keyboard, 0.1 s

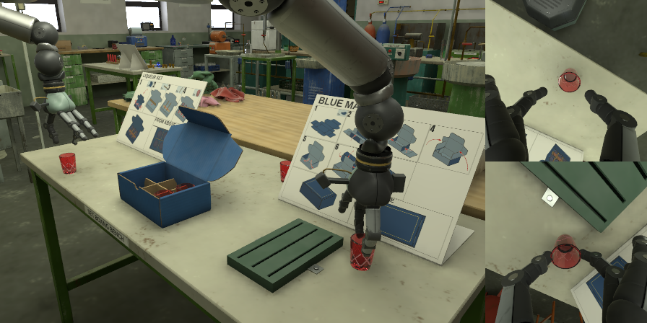R 226 379 633, 0 100 4, 6 -4 100, 39, tips 0 -30 145, 23 99 132, 0 27 146, -23 98 133. L -555 330 1149, 7 100 -7, -92 9 37, 60, tips 0 40 145, 23 -103 129, 0 -38 146, -23 -103 129. Base. Camera 1220, 0 33 94, 100 1 0

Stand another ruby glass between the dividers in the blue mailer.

R> a6 r12 w3 x15 index 0 -2 2 ring 0 -3 2
